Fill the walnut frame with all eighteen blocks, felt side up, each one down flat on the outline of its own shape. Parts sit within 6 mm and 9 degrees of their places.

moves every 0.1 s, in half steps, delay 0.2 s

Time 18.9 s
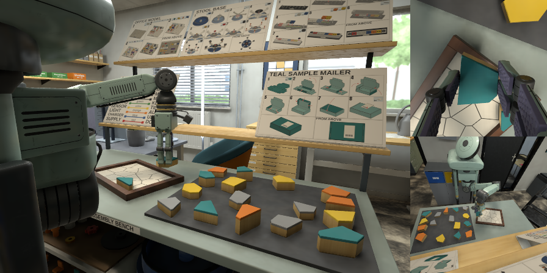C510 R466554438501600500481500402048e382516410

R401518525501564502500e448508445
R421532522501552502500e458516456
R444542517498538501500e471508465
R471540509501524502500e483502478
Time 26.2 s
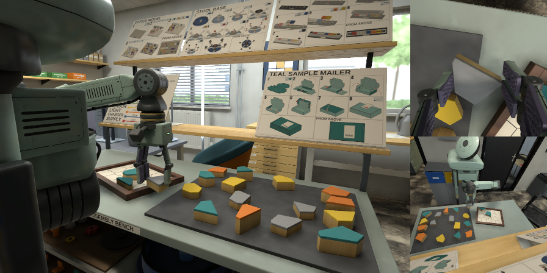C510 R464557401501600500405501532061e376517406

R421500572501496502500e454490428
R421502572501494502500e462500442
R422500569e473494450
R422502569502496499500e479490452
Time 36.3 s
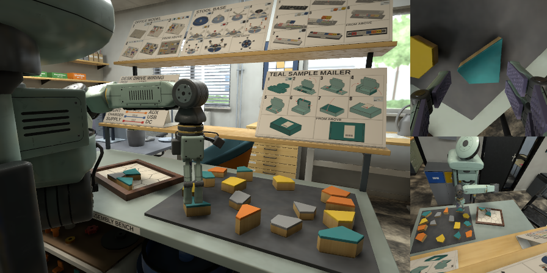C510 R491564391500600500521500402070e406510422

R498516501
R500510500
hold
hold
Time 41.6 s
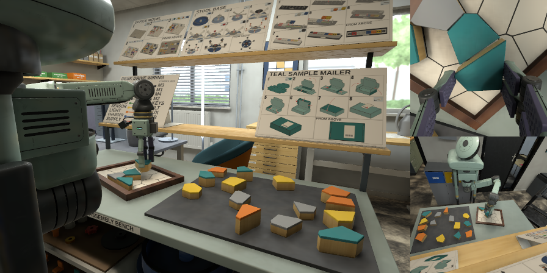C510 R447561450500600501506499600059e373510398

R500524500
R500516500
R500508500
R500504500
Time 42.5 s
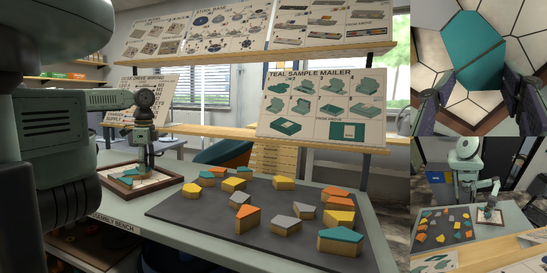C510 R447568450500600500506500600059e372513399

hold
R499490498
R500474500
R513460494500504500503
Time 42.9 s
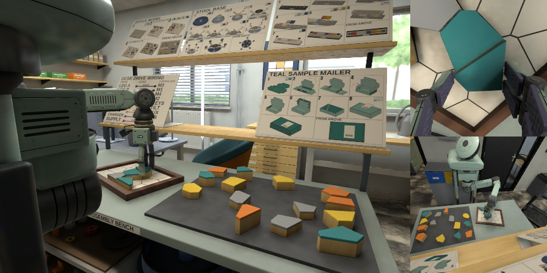C510 R447568450500600500506500600064e372513399

R534456481500510500500
R557464468498522501500e530484522
R577478458498538501500e538494537
R591490454500554500500e547500545
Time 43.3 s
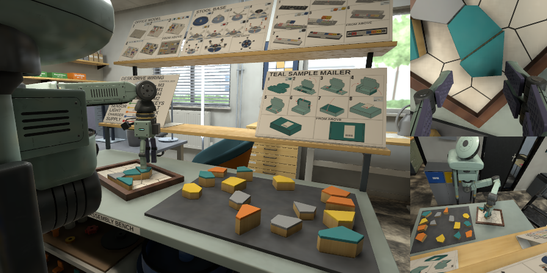C510 R450560448500600501510499600067e374509399

R594496451500568500500e552506549
R595498449500578500500e560512553
R593500449500582500500
R594500451499582498500
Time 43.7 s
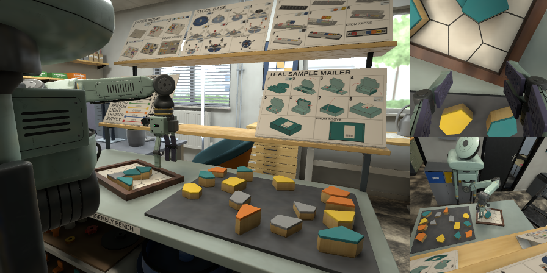C510 R468557439500600500546500589067e384509408

R594500451498582499500
R592500452500582500500
R593502449500582500500
R593502449499580498500e597520538
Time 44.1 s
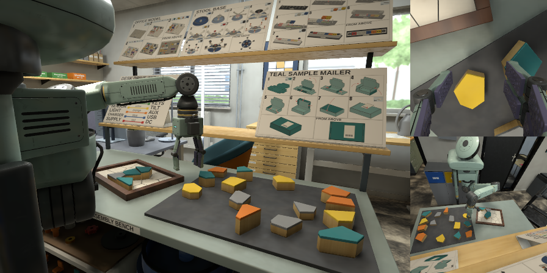C510 R489557428500600500589500546067e400511420

R592500452499582498500e600524533
R594500451499584498500
R592500452500580500500
R592500452500580500500
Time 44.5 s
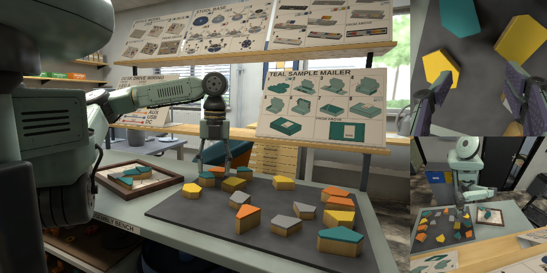C510 R509557417500600500599501485067e422515428

R593500449499582498500
R593500449499584498500
R593500449499582498500
R595502449499578498500e596490473
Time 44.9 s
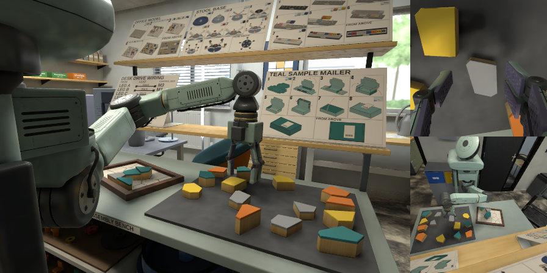C510 R529557406499600500572501431067e445517429

R596504451499572498500e594486466
R587504455501556498500
R576510461501540498500
R556516471499526498500
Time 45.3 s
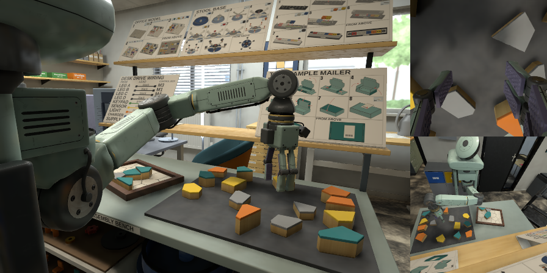C510 R549557395499600500522500403067e467516424

R531522485499512498500
R512520497
R502510499
R498502501500500500500
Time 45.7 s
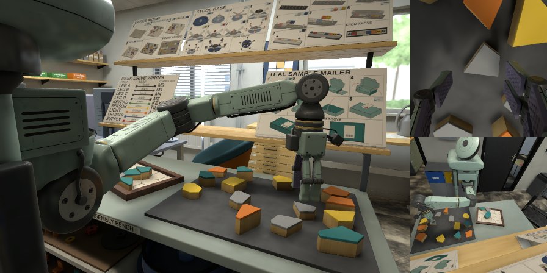C510 R562561389499600500501500400067e479518419

hold
hold
R498502499500502500500
R494508495501502498500
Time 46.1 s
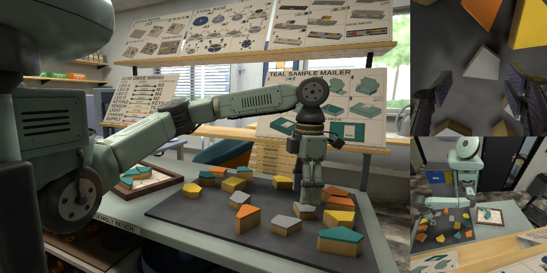C510 R562562388500600500501500400067e479519419

R494518495501502498500
R498528499
R500530500
R500526500
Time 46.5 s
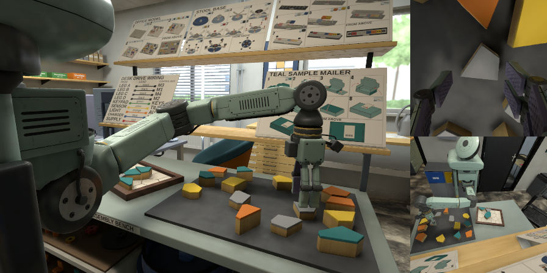C510 R561565388501600501499501400067e478520420

R499518498
R500510500
R500504500
hold
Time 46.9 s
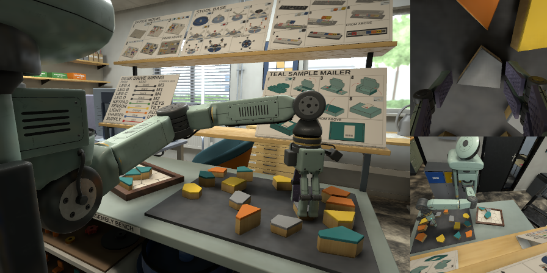C510 R561570388501600501499501400067e478522421

R500500500500500500460
R500500500500500500460
R500500500500500500460
R500500500500500500460
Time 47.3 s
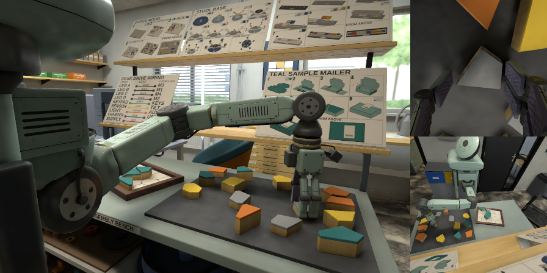C510 R561570388501600500499500400064e478523421

R500500500500500500490
R500500500500500500490
R500496500500500500490
R500482500
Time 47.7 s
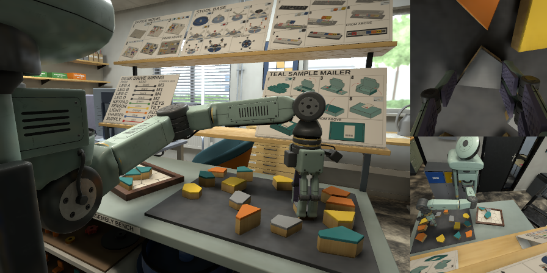C510 R561570388501600500499500400056e478523421

R499464502
R495446504
R488436508
R464446525
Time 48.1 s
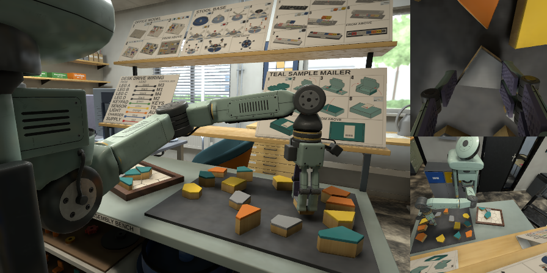C510 R561565388501600500499500400056e478521420

R437464546
R420480559498502501500
R413492564e412512535
R411498564501504502500e409512529
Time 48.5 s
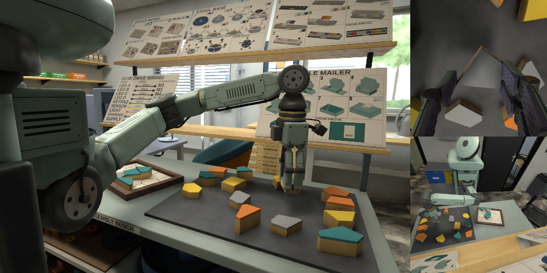C510 R551554395501600501499501400056e470516422

R409500567501504502500e396486516
R409500567e397484510
R409500565501504502500e400502509
R411502564
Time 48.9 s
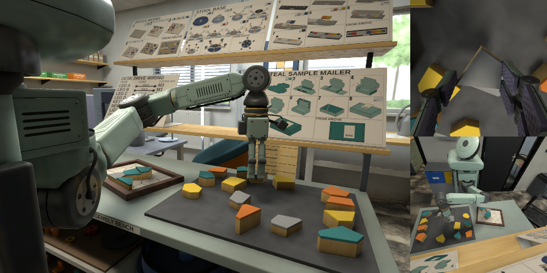C510 R532554409501600501497501400056e449516428

R411502566499504502500e405500495
R411500566e401486484
R409498565501504502500
R407500565
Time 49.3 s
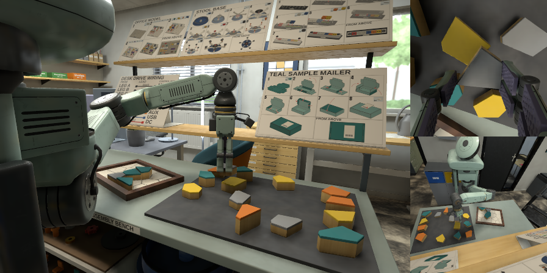C510 R512554423501600500494500400056e427516429

R409500567500504500500e418502476
R411500566500504500500e421486467
R409498567
R411500564501504502500
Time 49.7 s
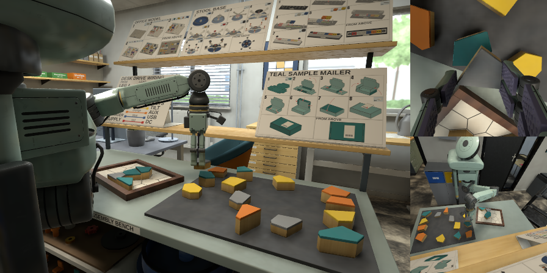C510 R492554438501600500491500400056e408517425

R413502564e445498470
R409500567501504502500e447484464
R411498564
R411500564502504499500
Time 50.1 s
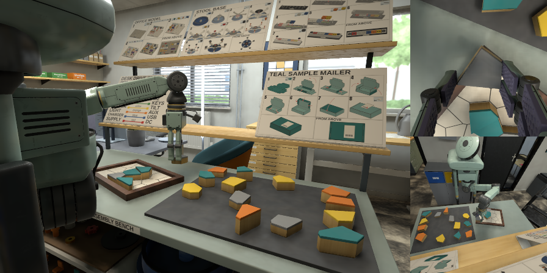C510 R473554452500600500489500401056e394516418

R411502566
R407500567501504502500
R411502564e481484479
R411508564501502502500e484484480
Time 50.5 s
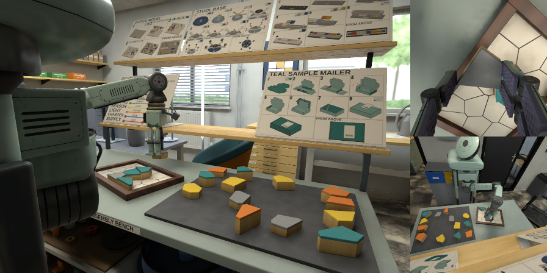C510 R453554466501600500486500401056e385518413

R416516561502502499500e486502489
R430532552502502499500
R451542538
R473540521
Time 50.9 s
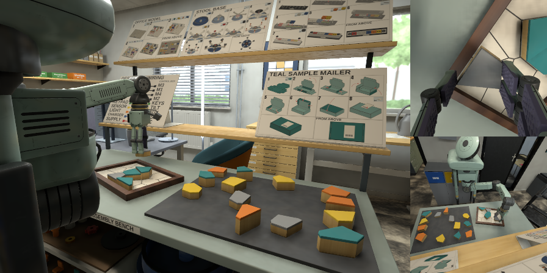C510 R434557479501600500484500401056e381517410

R492532509
R501520502
hold
R500502500
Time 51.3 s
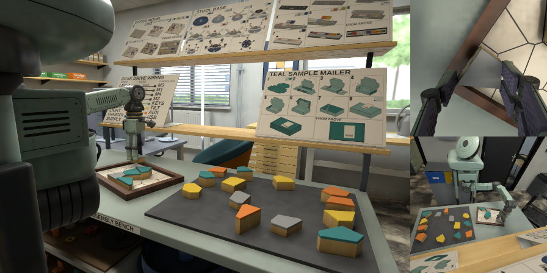C510 R429564483500600500484500401056e379521410

hold
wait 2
R500504500500502500500
R499510498
R499516498498502501500
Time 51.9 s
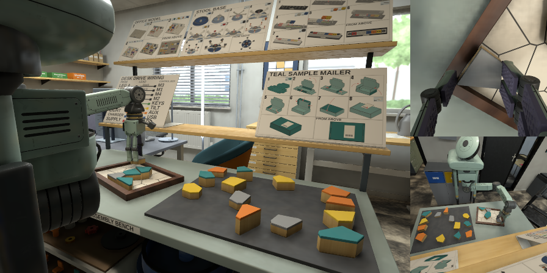C510 R429565483500600500483500401056e379522410

R500518500
R501514502
R500508500
hold
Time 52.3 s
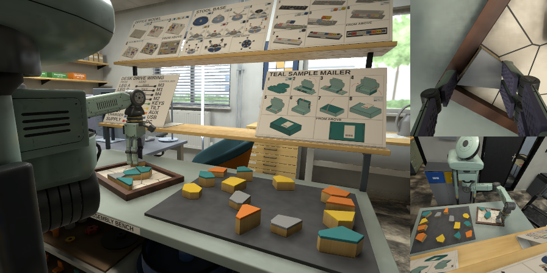C510 R429569483500600499482499402056e379523410

hold
R500502500
hold
R500502500500500500510
R500502500500500500505
hold
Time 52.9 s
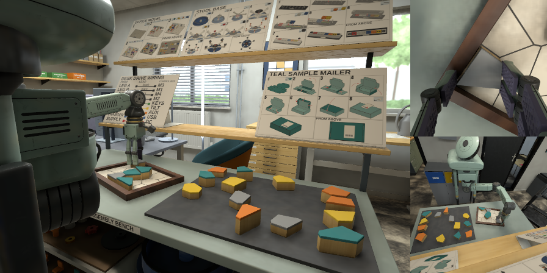C510 R429569483500600500482500402056e379524410

hold
R500498500
R500482500
R504464499500500500504
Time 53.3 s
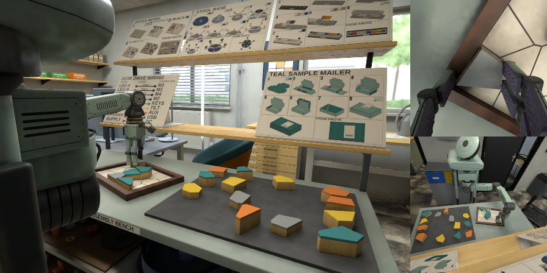C510 R429569483500600500482500402061e379524410

R525452494
R548452488
R575464480
R597478475500502500500
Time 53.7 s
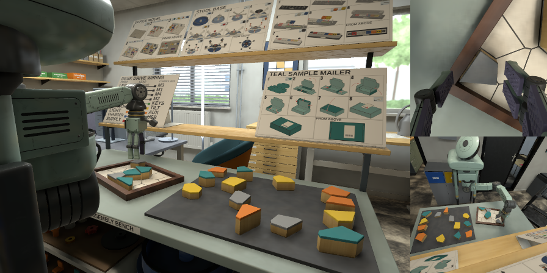C510 R433561482500600500482500402065e380521411

R607490472
R610496471500502500500
R610500471500502500500
R612500471
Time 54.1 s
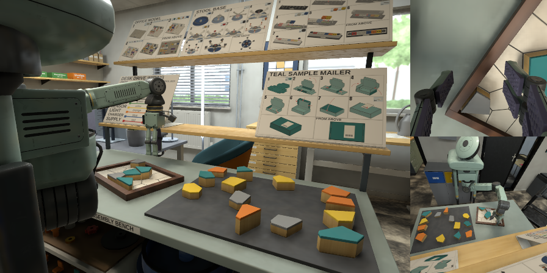C510 R453557477500600500481500402065e389516415

R607500472499502498500
R608500472
R610500471500502500500
R608500472
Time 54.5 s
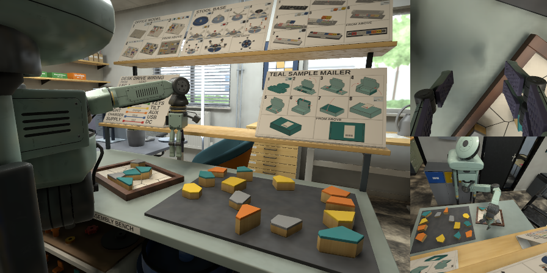C510 R477557471500600500480500402065e402515422

R608502470501502498500
R602504472501502498500
R591508477
R578512481500502500500
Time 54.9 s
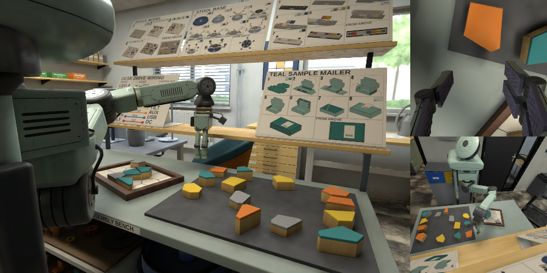C510 R501557464500600500479500402065e419513427

R547520488
R521522494
R506514498
hold
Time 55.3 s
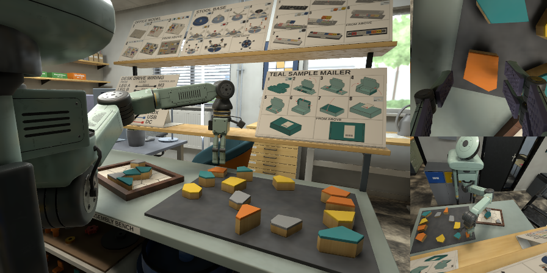C510 R515561461499600500478500403065e432514429

R500500500
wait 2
R497502497
R494508493499498498500
R494520495
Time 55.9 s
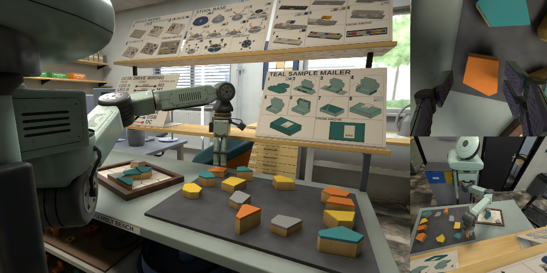C510 R515562460500600500478500403065e432515429

R498530501
R500532500
R500526500
R500516500
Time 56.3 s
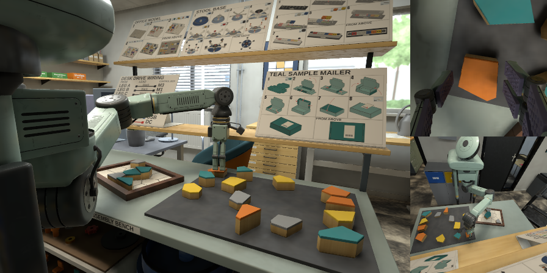C510 R515567460501600500478500402065e430517429

R500510500502500499460
R500506500502500499460
R500502500500500500460
R500500500500500500460
